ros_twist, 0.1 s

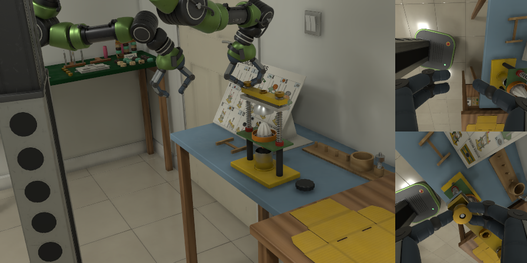R 547 145 282, 14 -5 -99, 95 -28 15, 20, tips 0 -19 128, 12 17 130, -12 17 130. L 302 156 282, 0 0 -100, 99 13 0, 34, tips 0 27 130, 12 -25 131, -12 -25 131. Base. Camera 59 -1288 732, 20 91 -37, 97 -24 -7

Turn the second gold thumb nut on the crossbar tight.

right_twist: {linear: {x: 0.002, y: -0.001, z: -0.005}, angular: {x: -0.03, y: 0.01, z: -1.05}}
right_gripper: {position: 0.003}
right_thumb: {thumb_x: 0.000, thumb_y: 0.000, thumb_z: 0.000}
right_index: {index_x: 0.000, index_y: 0.000, index_z: 0.000}
right_middle: {middle_x: 0.000, middle_y: 0.000, middle_z: 0.000}
left_twist: {linear: {x: 0.003, y: 0.004, z: -0.002}, angular: {x: 0.00, y: 0.00, z: 0.00}}
left_gripper: {position: 0.034}
left_thumb: {thumb_x: 0.000, thumb_y: 0.000, thumb_z: 0.000}
left_index: {index_x: 0.000, index_y: 0.000, index_z: 0.000}
left_middle: {middle_x: 0.000, middle_y: 0.000, middle_z: 0.000}
cmd_vel: {linear: {x: 0.000, y: 0.000}, angular: {z: 0.00}}
